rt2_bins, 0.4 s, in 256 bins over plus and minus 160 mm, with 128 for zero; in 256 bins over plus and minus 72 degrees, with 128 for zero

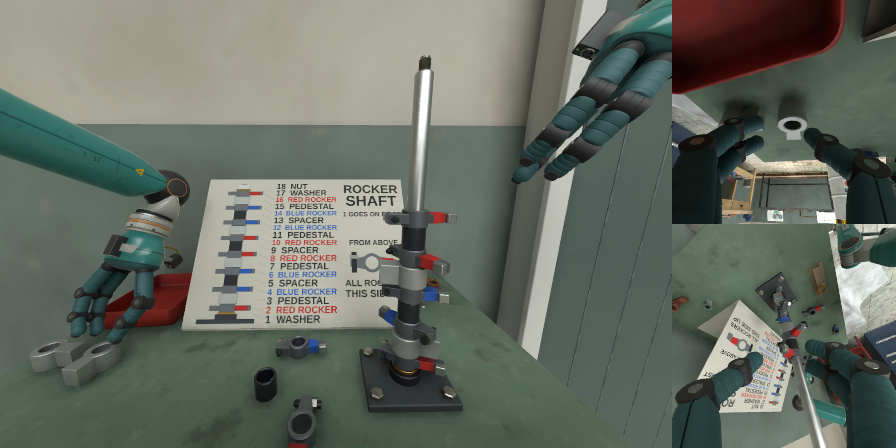R 424 -205 279, 12 56 -82, -89 42 16, 43, tips 0 -30 145, 12 29 146, -12 30 146. L 485 344 48, -51 14 -85, -26 -97 0, 41, tips 0 29 145, 12 -29 146, -12 -28 146. Base. Head 0 11. Camera 188 0 262, 98 0 -19, 0 -100 0

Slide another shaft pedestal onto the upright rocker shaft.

0 128 128 128 128 128 128 168 128 128 128 128 128 128 128 128 128 121 122 110 128 128 128 173 128 128 128 128 128 128 128 128 128 128 128 128 128 128
